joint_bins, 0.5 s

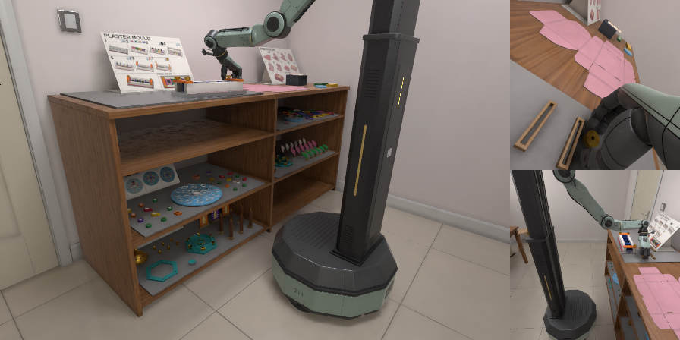R joints -14 37 51 -35 -100 107, 683 22 909, 0 0 -100, -9 -100 0, 36, tips 19 28 149, 31 84 150, 8 84 150, -14 49 79. Torso joints 777. Base. Camera -509 1182 1045, 61 -71 -35, -75 -66 2

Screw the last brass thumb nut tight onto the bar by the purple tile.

128 128 128 128 128 128 53 129 133 128 128 123 128 128 122 128 128 128 128 128 128 128 128
